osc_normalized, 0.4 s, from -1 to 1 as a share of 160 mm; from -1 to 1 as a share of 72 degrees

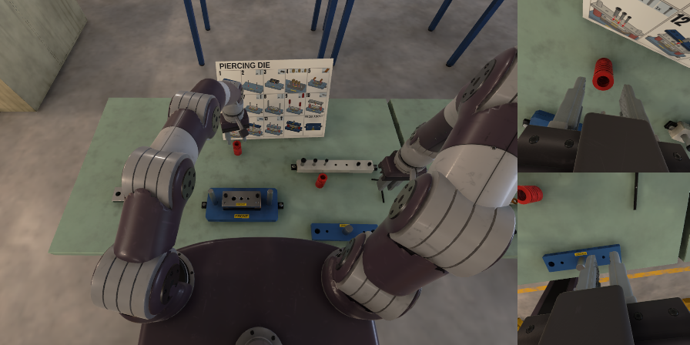R 333 -376 1056, 1 0 -100, 0 -100 0, 17. L 581 75 954, -2 0 -100, 24 -97 -1, 47. Base. Head -1 61. Camera 10 -2 1727, 48 0 -88, -1 -100 0

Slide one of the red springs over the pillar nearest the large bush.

[-0.004, 0.001, 0.001, 0.000, 0.000, 0.000, 0.64, 0.000, 0.004, -0.017, 0.002, 0.000, 0.001, -0.01, 0.000, 0.000, 0.000, 0.000, 0.000]
